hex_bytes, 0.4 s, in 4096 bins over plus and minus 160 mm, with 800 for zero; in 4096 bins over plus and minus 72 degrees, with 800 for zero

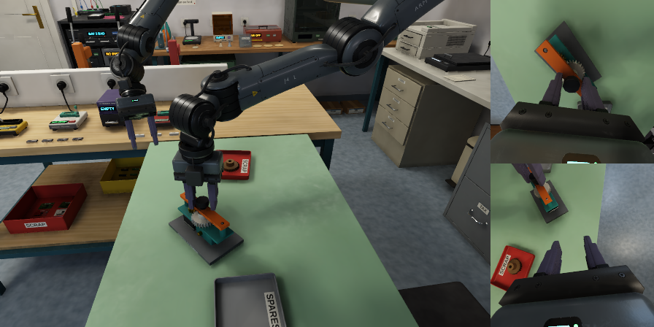R -270 385 701, 25 76 -60, -92 0 -38, 44. L -99 437 517, 0 100 0, 100 0 -10, 38. Base. Camera 1401, -1 54 84, 100 1 0

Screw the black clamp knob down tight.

8008008008008008008848057FC800800800286994800800800
